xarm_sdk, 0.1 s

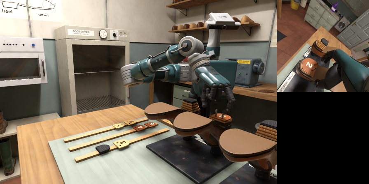R 521 -152 1024, 1 1 -100, 81 59 1, 63, tips 15 8 124, 24 85 125, 6 86 125, -10 40 63, -21 40 58. Base. Camera 1098 -396 1208, -97 -2 -23, -3 100 1
arm.set_servo_cartesian([521.1, -152.2, 1023.9, 179.2, -0.2, 126.2])
arm.set_gripper_position(554)
arm.move_thumb(14.5, 7.7, 124.3)
arm.move_index(23.6, 84.9, 125.4)
arm.move_middle(6.1, 85.5, 125.3)
arm.move_ring(-9.8, 40.0, 63.1)
arm.move_little(-21.3, 39.5, 57.6)
base.move(0.0, 0.0, 0.0)

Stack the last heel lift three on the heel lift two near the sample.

arm.set_servo_cartesian([509.5, -196.2, 1035.7, 179.2, -0.3, 126.1])
arm.set_gripper_position(555)
arm.move_thumb(14.6, 7.2, 124.3)
arm.move_index(23.5, 85.1, 125.4)
arm.move_middle(6.1, 85.7, 125.3)
arm.move_ring(-9.8, 40.0, 65.1)
arm.move_little(-21.3, 39.6, 59.1)
base.move(0.0, -0.1, 0.0)
